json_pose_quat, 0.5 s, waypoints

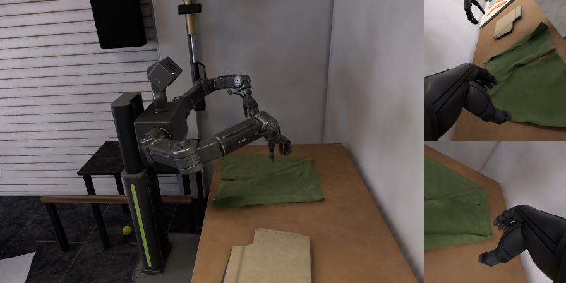R 563 -198 262, 0 0 -100, 57 82 0, 59, tips 13 4 105, 18 75 106, 3 75 105, -11 75 103, -24 77 91. L 432 260 240, 1 -1 -100, -46 89 -2, 55, tips 13 -6 105, 18 -73 105, 3 -74 105, -11 -74 102, -23 -76 91. Base. Camera 525 -1350 888, -17 89 -43, 99 15 -8
{"right": {"position": [0.563, -0.198, 0.262], "rotation": [0.001, 0.298, 0.954, 0.000], "gripper": 0.059, "thumb": [0.013, 0.004, 0.105], "index": [0.018, 0.075, 0.106], "middle": [0.003, 0.075, 0.105], "ring": [-0.011, 0.075, 0.103], "little": [-0.024, 0.077, 0.091]}, "left": {"position": [0.432, 0.260, 0.240], "rotation": [0.004, -0.238, 0.971, -0.008], "gripper": 0.055, "thumb": [0.013, -0.006, 0.105], "index": [0.018, -0.073, 0.105], "middle": [0.003, -0.074, 0.105], "ring": [-0.011, -0.074, 0.102], "little": [-0.023, -0.076, 0.091]}, "base": [0.000, 0.000, 0.000]}

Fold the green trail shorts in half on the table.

{"right": {"position": [0.564, -0.198, 0.262], "ring": [-0.011, 0.076, 0.103], "little": [-0.023, 0.077, 0.091]}, "left": {"position": [0.320, 0.284, 0.123], "rotation": [0.004, -0.040, 0.999, -0.026], "gripper": 0.051, "thumb": [0.013, -0.008, 0.104], "index": [0.018, -0.070, 0.106], "middle": [0.003, -0.071, 0.105], "ring": [-0.011, -0.071, 0.102], "little": [-0.023, -0.073, 0.092]}}
